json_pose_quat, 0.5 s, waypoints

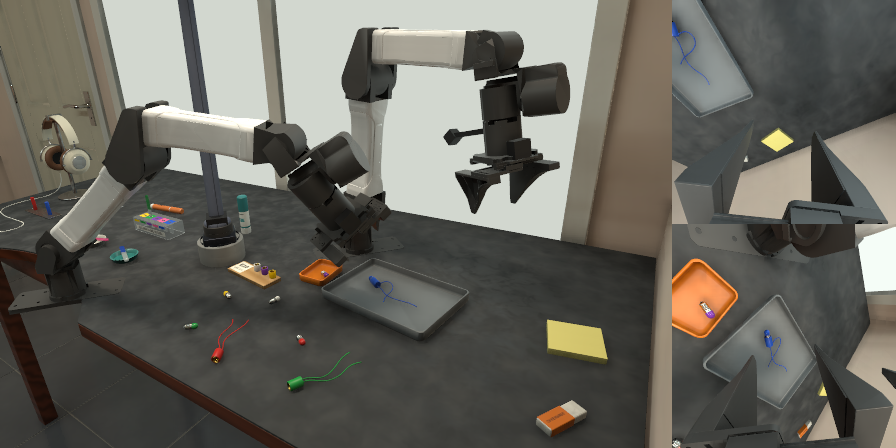R 225 254 97, -9 59 -80, -15 78 60, 75. L 297 478 168, 15 10 -98, -2 99 10, 75. Camera 947 42 444, -90 21 -38, 25 97 -5
{"right": {"position": [0.225, 0.254, 0.097], "rotation": [0.021, 0.088, -0.944, -0.316], "gripper": 0.075}, "left": {"position": [0.297, 0.478, 0.168], "rotation": [0.073, -0.007, 0.996, 0.050], "gripper": 0.075}}

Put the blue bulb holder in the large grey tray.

{"right": {"position": [0.221, 0.246, 0.126], "rotation": [0.018, 0.091, -0.943, -0.320]}, "left": {"position": [0.297, 0.477, 0.168], "rotation": [0.073, -0.006, 0.996, 0.050]}}
